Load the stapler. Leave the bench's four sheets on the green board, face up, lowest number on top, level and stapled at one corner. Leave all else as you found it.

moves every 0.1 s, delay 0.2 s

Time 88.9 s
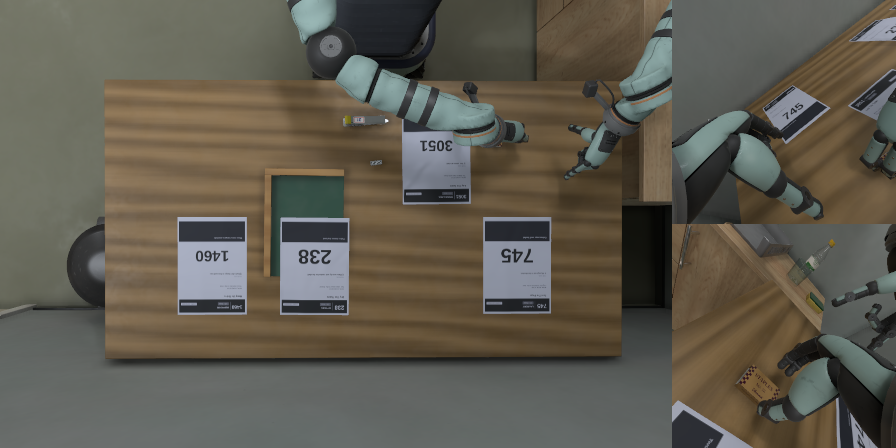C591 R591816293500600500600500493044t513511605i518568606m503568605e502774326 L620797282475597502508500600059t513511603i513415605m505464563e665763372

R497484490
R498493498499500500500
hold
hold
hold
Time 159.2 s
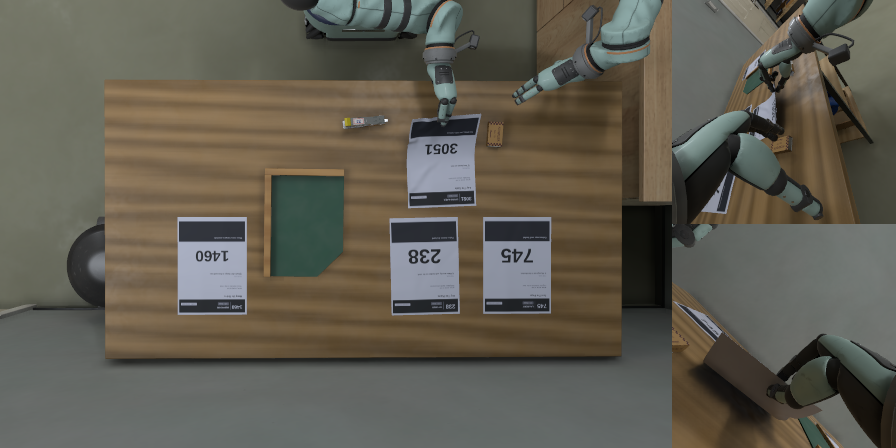C591 R560811300501571430502430429000t513530605i514542605m506537562e488773357 L608806319500600499585501552081t513510603i518412604m503411605e656777396

R499473492508500500500t500507500
R499471493506500500500t500508499
R499463495505500500500t501506498i500496499
R498455495503500500500t501506498m500500499
R493451493e497475505
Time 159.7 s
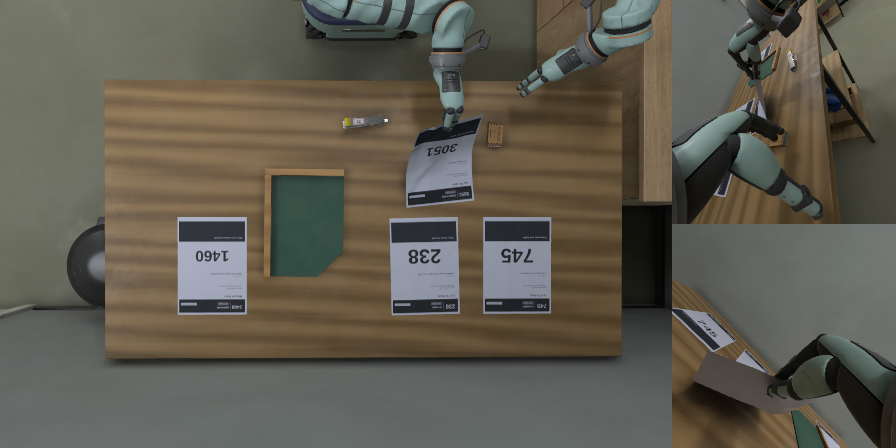C591 R560798296501581442502442419000t512532606i515543605m506537562e487762358 L609806323499600499582501558081t513510603i518412604m503411605e658775401

R486453491m500500498
R474464487500501500500
R464477483500502500500
R458487482500502499500
R456492482499502499500
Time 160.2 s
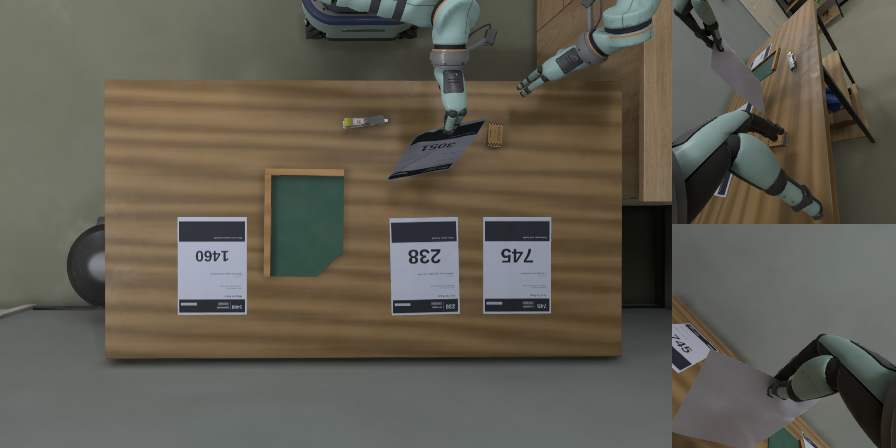C591 R554775290500583444502444417000t512532606i514542605m506537560e482750360 L609806323499600499582501558081t513510603i518412604m503411605e658775401

R456493482499502500500e472498501
R456493482500502500500
R456492482500502500500
R456493482500503500500
R456493482
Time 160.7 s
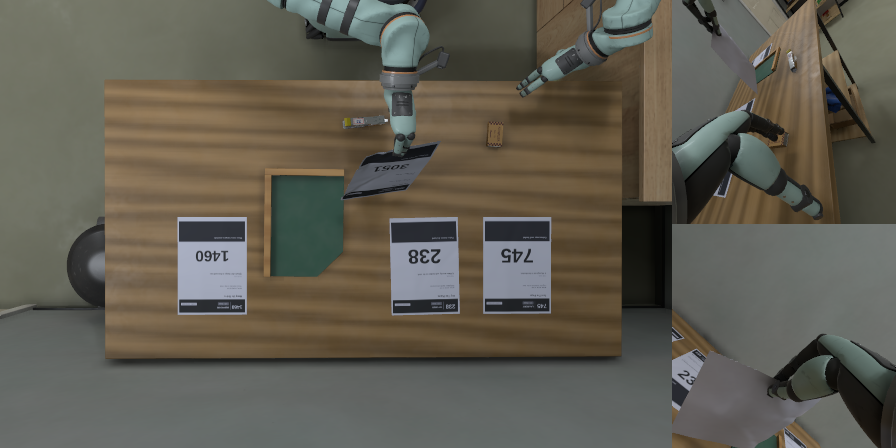C591 R531770279499583444498444417000t512532606i514542605m506537560e465749360 L609806323499600499582501558081t513510603i518412604m503411605e658775401

R455494482500502500500
R456493482500502500500e483502504
R456493482500502500500e486500504
R456493483500502500500
R456494482500502500500
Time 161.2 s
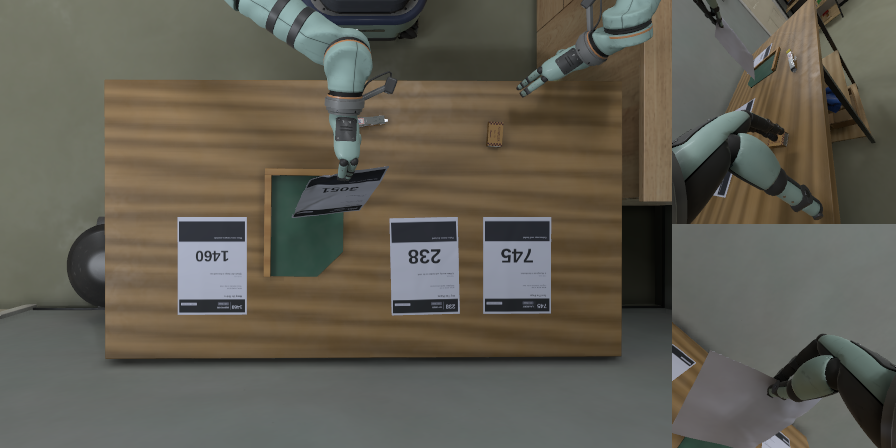C591 R507767269497583444495444417000t512532606i514542605m506537560e452750362 L609806323499600499582501558081t513510603i518412604m503411605e658775401

R456493482499502500500
R457493483499503500500
R463493485
R471494489
R483496495
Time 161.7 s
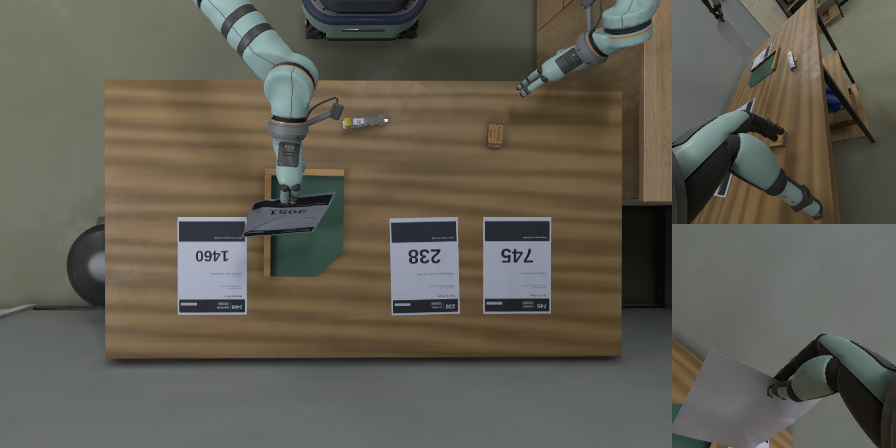C591 R483764258495583444491444417000t512532606i514542605m506537560e446752364 L609806323499600499582501558081t513510603i518412604m503411605e658775401

hold
R499499501500501500500
hold
hold
hold
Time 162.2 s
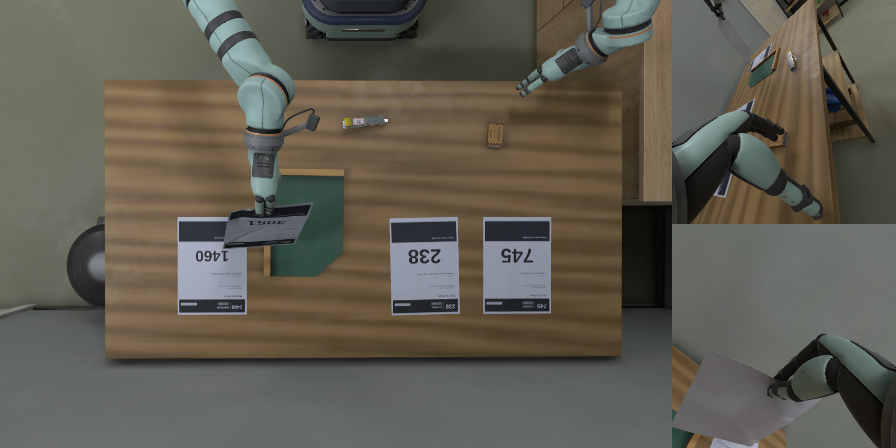C591 R475763254494583444491444418000t512532606i514542605m506537560e445753364 L609806323499600499582501558081t513510603i518412604m503411605e658775401

hold
L499498500
hold
hold
hold
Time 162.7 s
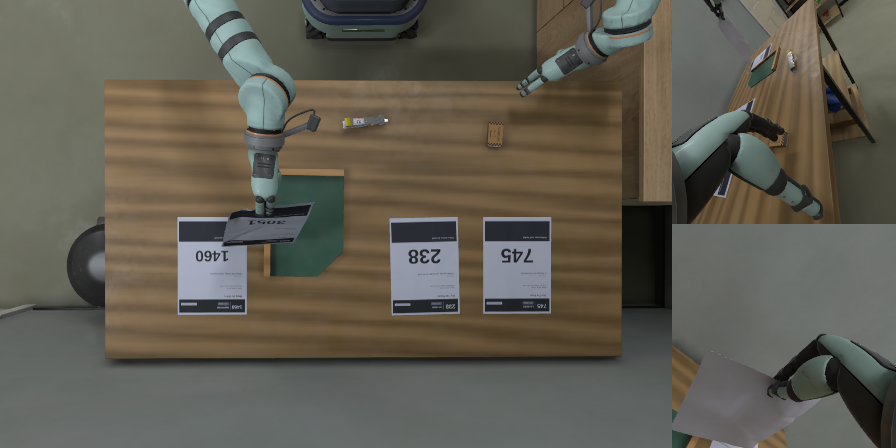C591 R475763254494583445491444418000t512532606i514542605m506537560e445753364 L609806323499600499582501558081t513510603i518412604m503411605e658775401

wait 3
B504500502
B514500509
R500500500 L500500499 B528499517
L500502496501500500500 B538499522
L500502495 B540499523
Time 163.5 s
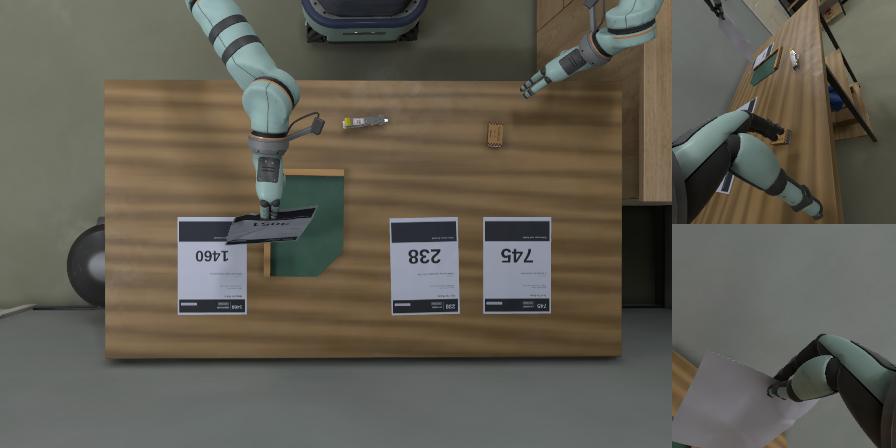C591 R479762251495583444492444418000t512532606i514542605m506537560e447753360 L611805321500600499581501559081t513510603i518412604m503411605e658775399

B535499521
B524499514
B510500506
hold
hold
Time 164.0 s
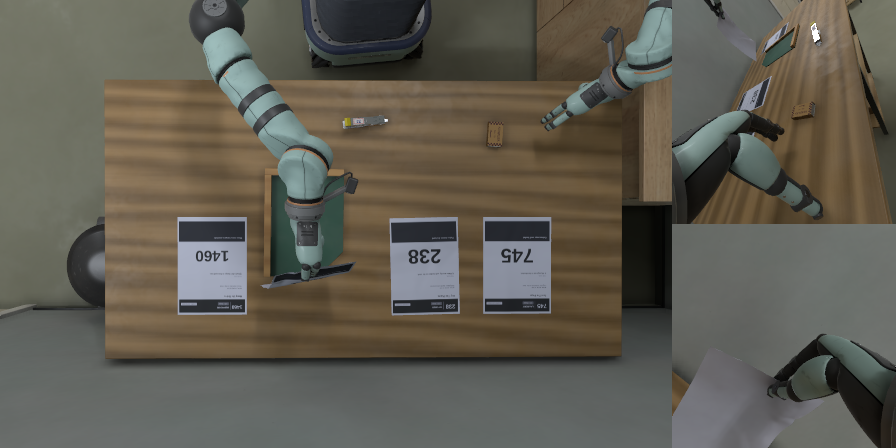C591 R494764227499583445498445417000t512532606i514542605m506537560e454752336 L622807307499600500576500565081t513510603i518412604m503411605e663775391

hold
hold
hold
hold
hold
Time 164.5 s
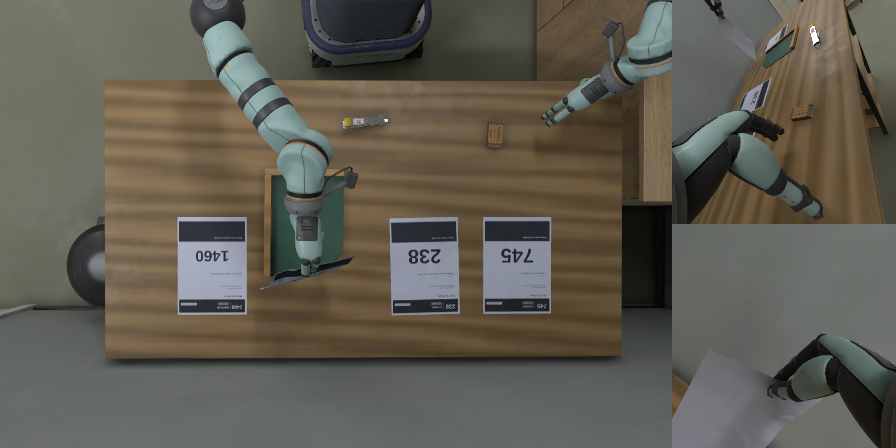C591 R494764229499583444498444417000t512532606i514542605m506537560e455753335 L621807309500600500576500565081t513510603i518412604m503411605e663775391

hold
hold
hold
R499499501500504497500
R499499502500508494500
